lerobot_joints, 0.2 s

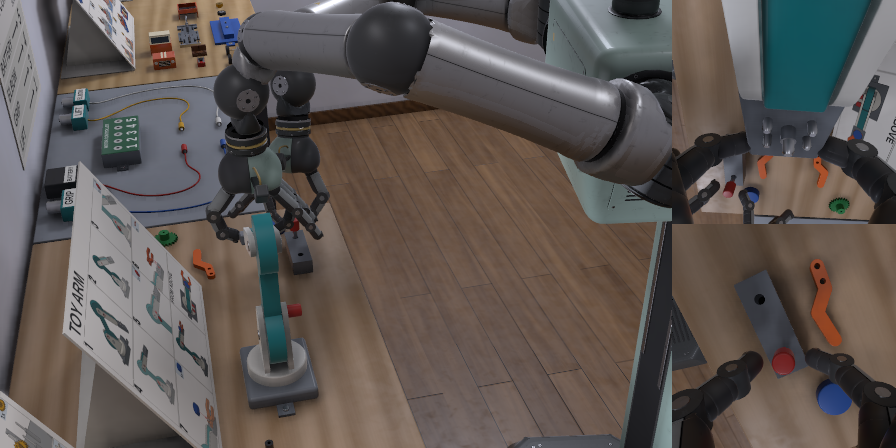R joints 89 45 -92 101 -72 6 155, 549 -159 64, 5 30 -95, 99 -15 0, 32, tips 0 -26 145, 23 103 129, 0 24 146, -23 102 129. L joints 117 5 -119 77 -71 31 -8, 592 30 155, 0 1 -100, 98 20 0, 45, tips 0 33 134, 23 -89 139, 0 -30 134, -23 -90 140. Torso joints 664. Base. Camera 442 1162 876, 2 -85 -53, -100 0 -4
{"right_j1.pos": 89.1, "right_j2.pos": 45.3, "right_j3.pos": -91.5, "right_j4.pos": 100.8, "right_j5.pos": -71.6, "right_j6.pos": 6.3, "right_j7.pos": 154.9, "right_grip.pos": 26, "right_thumb_x.pos": 0.0, "right_thumb_y.pos": -25.8, "right_thumb_z.pos": 144.7, "right_index_x.pos": 23.0, "right_index_y.pos": 102.8, "right_index_z.pos": 128.9, "right_middle_x.pos": 0.0, "right_middle_y.pos": 24.3, "right_middle_z.pos": 146.0, "right_ring_x.pos": -23.0, "right_ring_y.pos": 102.3, "right_ring_z.pos": 129.5, "left_j1.pos": 116.6, "left_j2.pos": 5.3, "left_j3.pos": -118.8, "left_j4.pos": 77.3, "left_j5.pos": -70.5, "left_j6.pos": 30.9, "left_j7.pos": -7.7, "left_grip.pos": 36, "left_thumb_x.pos": 0.0, "left_thumb_y.pos": 32.9, "left_thumb_z.pos": 134.0, "left_index_x.pos": 23.0, "left_index_y.pos": -89.5, "left_index_z.pos": 139.5, "left_middle_x.pos": 0.0, "left_middle_y.pos": -29.8, "left_middle_z.pos": 134.4, "left_ring_x.pos": -23.0, "left_ring_y.pos": -89.5, "left_ring_z.pos": 139.5, "t1.pos": 664.1, "forward.pos": 0.0, "left.pos": 0.0, "turn_left.pos": 0.0}

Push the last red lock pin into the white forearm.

{"right_j1.pos": 89.1, "right_j2.pos": 45.3, "right_j3.pos": -91.5, "right_j4.pos": 100.9, "right_j5.pos": -71.6, "right_j6.pos": 6.2, "right_j7.pos": 155.0, "right_grip.pos": 26, "right_thumb_x.pos": 0.0, "right_thumb_y.pos": -26.0, "right_thumb_z.pos": 144.6, "right_index_x.pos": 23.0, "right_index_y.pos": 102.6, "right_index_z.pos": 129.1, "right_middle_x.pos": 0.0, "right_middle_y.pos": 24.4, "right_middle_z.pos": 146.0, "right_ring_x.pos": -23.0, "right_ring_y.pos": 102.5, "right_ring_z.pos": 129.8, "left_j1.pos": 118.1, "left_j2.pos": 8.4, "left_j3.pos": -116.3, "left_j4.pos": 78.9, "left_j5.pos": -68.9, "left_j6.pos": 31.9, "left_j7.pos": -7.2, "left_grip.pos": 24, "left_thumb_x.pos": 0.0, "left_thumb_y.pos": 13.1, "left_thumb_z.pos": 125.6, "left_index_x.pos": 23.0, "left_index_y.pos": -85.1, "left_index_z.pos": 142.4, "left_middle_x.pos": 0.0, "left_middle_y.pos": -0.3, "left_middle_z.pos": 117.6, "left_ring_x.pos": -23.0, "left_ring_y.pos": -86.7, "left_ring_z.pos": 141.5, "t1.pos": 664.6, "forward.pos": 0.0, "left.pos": 0.1, "turn_left.pos": 0.0}
